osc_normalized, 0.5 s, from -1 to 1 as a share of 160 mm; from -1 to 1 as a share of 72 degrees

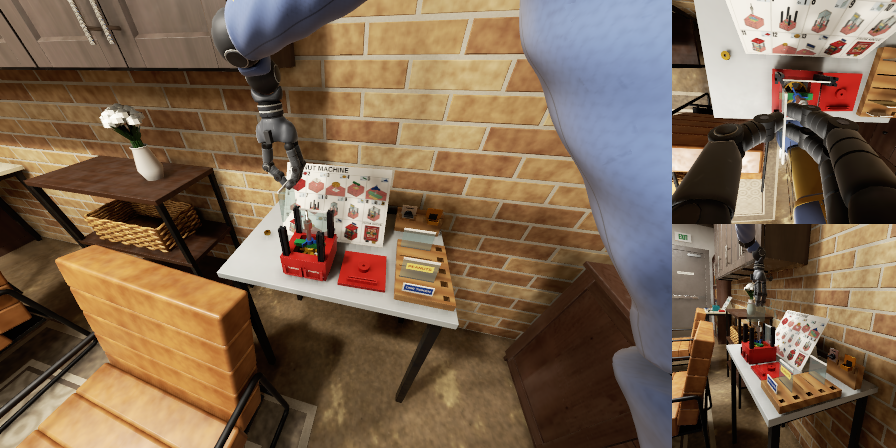R 736 187 286, -2 -8 -100, -17 -98 8, 0, tips 0 -10 176, 15 9 178, -15 10 178. Base. Head 4 37. Camera 136 -3 585, 80 6 -60, 7 -100 -1

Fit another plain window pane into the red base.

[0.000, 0.015, -0.045, -0.009, -0.005, -0.003, 1.00, 0.000, 0.000, 0.000, 0.000, 0.000, 0.000, 0.000, 0.000, 0.000, 0.000, 0.000, 0.000, 0.000, 0.000]
